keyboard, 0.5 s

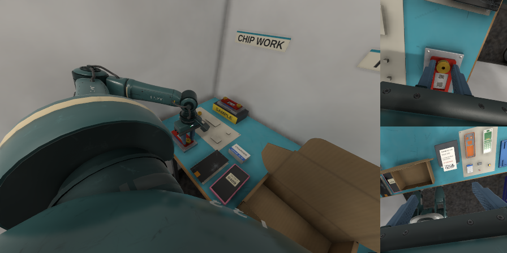R 427 95 -73, 0 100 0, 62 0 -79, 110. L -10 454 388, -3 100 -1, -82 -3 -58, 33. Base. Head 52 44. Camera 502, 0 69 72, 100 0 0

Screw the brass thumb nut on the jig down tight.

L> s1 i1 q34 x11
